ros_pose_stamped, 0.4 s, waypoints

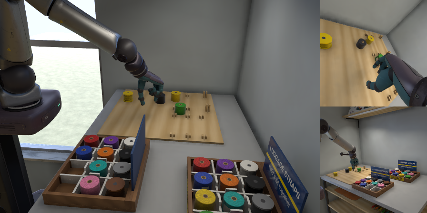R 541 23 85, -1 0 -100, 76 65 0, 29, tips 15 16 124, 15 77 126, 7 43 74, -10 40 66, -21 39 59. Base. Camera 576 -857 455, 1 91 -41, 100 0 2
pose: {position: {x: 0.5408, y: 0.0232, z: 0.0854}, orientation: {x: -0.420, y: -0.907, z: 0.001, w: 0.003}}
gripper: {position: 0.0293}
thumb: {thumb_x: 0.0149, thumb_y: 0.0161, thumb_z: 0.1242}
index: {index_x: 0.0151, index_y: 0.0774, index_z: 0.1257}
middle: {middle_x: 0.0065, middle_y: 0.0434, middle_z: 0.0741}
ring: {ring_x: -0.0097, ring_y: 0.0403, ring_z: 0.0659}
little: {little_x: -0.0210, little_y: 0.0393, little_z: 0.0593}
base: {forward: 0.0000, left: 0.0000, turn_left: 0.000}

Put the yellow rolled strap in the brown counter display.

pose: {position: {x: 0.6335, y: 0.1795, z: 0.0844}, orientation: {x: -0.420, y: -0.907, z: 0.000, w: 0.000}}
gripper: {position: 0.0297}
thumb: {thumb_x: 0.0148, thumb_y: 0.0158, thumb_z: 0.1242}
index: {index_x: 0.0152, index_y: 0.0780, index_z: 0.1257}
middle: {middle_x: 0.0066, middle_y: 0.0435, middle_z: 0.0742}
ring: {ring_x: -0.0097, ring_y: 0.0402, ring_z: 0.0655}
little: {little_x: -0.0216, little_y: 0.0393, little_z: 0.0594}
